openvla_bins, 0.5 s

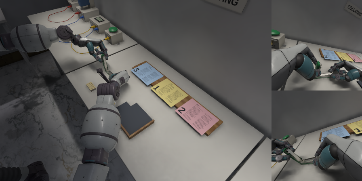R -124 -86 939, -44 -13 89, 86 -37 37, 0, tips 22 43 153, 24 71 155, 9 55 79. L -198 -194 961, 50 86 9, -76 49 -44, 7, tips 22 -39 153, 24 -76 155, 9 -56 79. Base. Camera 1453, 0 -66 -75

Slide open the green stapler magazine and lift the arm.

128 128 128 128 128 128 0 128 128 128 128 128 128 128 128 128 116 125 149 104 142 115 0 128 128 128 128 128 128 128 128 128 128 128 128
